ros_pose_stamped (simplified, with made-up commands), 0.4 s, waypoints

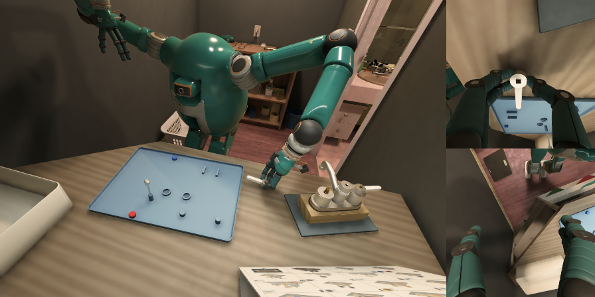R 291 -241 310, 0 1 -100, 0 100 1, 126, tips 0 -75 146, 12 74 147, -12 74 147. L 294 492 27, 12 -27 -95, 93 37 1, 18, tips 0 16 145, 12 -19 146, -12 -19 146. Base. Camera 783 593 545, -67 -39 -63, -55 83 7
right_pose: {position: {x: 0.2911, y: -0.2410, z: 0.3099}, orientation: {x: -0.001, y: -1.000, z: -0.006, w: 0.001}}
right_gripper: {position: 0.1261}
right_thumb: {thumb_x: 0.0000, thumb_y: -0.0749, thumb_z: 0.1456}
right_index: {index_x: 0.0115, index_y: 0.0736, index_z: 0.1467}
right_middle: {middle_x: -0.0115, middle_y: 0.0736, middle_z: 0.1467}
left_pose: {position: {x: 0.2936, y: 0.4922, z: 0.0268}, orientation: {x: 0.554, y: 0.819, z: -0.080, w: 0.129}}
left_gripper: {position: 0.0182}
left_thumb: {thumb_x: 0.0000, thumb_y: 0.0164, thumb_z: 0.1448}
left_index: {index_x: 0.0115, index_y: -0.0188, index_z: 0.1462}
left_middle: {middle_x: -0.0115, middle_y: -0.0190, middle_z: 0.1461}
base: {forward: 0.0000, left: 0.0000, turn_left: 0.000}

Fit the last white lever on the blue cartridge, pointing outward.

right_pose: {position: {x: 0.2909, y: -0.2410, z: 0.3097}, orientation: {x: -0.001, y: -1.000, z: -0.006, w: 0.001}}
left_pose: {position: {x: 0.2995, y: 0.4784, z: 0.0268}, orientation: {x: 0.560, y: 0.815, z: -0.083, w: 0.125}}
left_gripper: {position: 0.0033}
left_thumb: {thumb_x: 0.0000, thumb_y: -0.0030, thumb_z: 0.1362}
left_index: {index_x: 0.0115, index_y: -0.0020, index_z: 0.1403}
left_middle: {middle_x: -0.0115, middle_y: -0.0031, middle_z: 0.1402}
